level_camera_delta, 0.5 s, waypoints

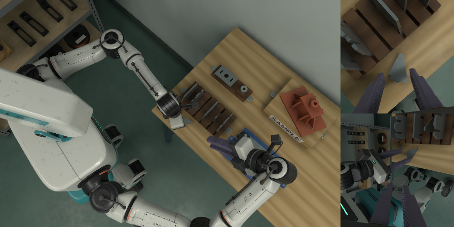R 143 895 148, -57 71 40, 43 68 -59, 19. L 43 1110 287, 20 98 5, 23 0 -97, 52. Base. Camera 1155, 0 96 27, 100 0 0

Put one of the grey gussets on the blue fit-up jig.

R500500500 L502510501500500500497 B500500500
